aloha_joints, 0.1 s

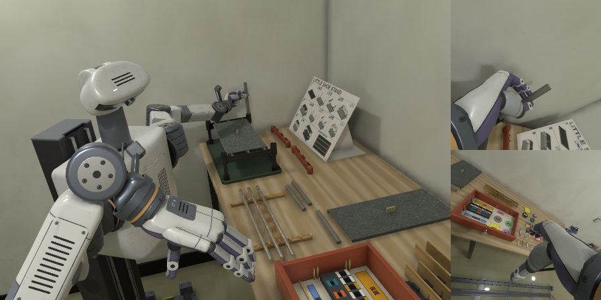R joints 81 72 -27 119 -84 103 -152, 411 -327 1183, 5 3 -100, 95 29 6, 96, tips 15 -12 123, 21 106 124, 4 106 125, -13 107 122, -28 104 102. L joints 97 128 -109 68 -35 -22 -140, 97 986 1035, 76 65 0, 65 -76 1, 10, tips 16 -34 124, 24 -59 125, 5 -59 124, -10 -42 56, -22 -42 51. Torso joints 629. Base. Camera 606 -710 1572, -32 85 -42, 95 31 -11
[1.686, 2.236, -1.906, 1.187, -0.616, -0.392, -2.452, 0.10, 0.016, -0.034, 0.124, 0.024, -0.059, 0.125, 0.005, -0.059, 0.124, -0.010, -0.042, 0.056, -0.022, -0.042, 0.051, 1.416, 1.264, -0.469, 2.076, -1.475, 1.799, -2.645, 1.00, 0.015, -0.012, 0.123, 0.021, 0.106, 0.124, 0.004, 0.106, 0.125, -0.013, 0.107, 0.122, -0.028, 0.104, 0.102, 0.629, 0.000, 0.000, 0.000]

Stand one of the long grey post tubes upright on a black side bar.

[1.772, 2.233, -1.946, 1.155, -0.662, -0.372, -2.462, 0.00, 0.020, -0.075, 0.100, 0.020, -0.036, 0.114, 0.005, -0.038, 0.113, -0.010, -0.043, 0.056, -0.021, -0.041, 0.051, 1.428, 1.248, -0.475, 2.077, -1.481, 1.811, -2.635, 1.00, 0.015, -0.012, 0.123, 0.021, 0.106, 0.124, 0.004, 0.106, 0.125, -0.013, 0.107, 0.122, -0.028, 0.104, 0.102, 0.628, 0.000, 0.000, 0.000]
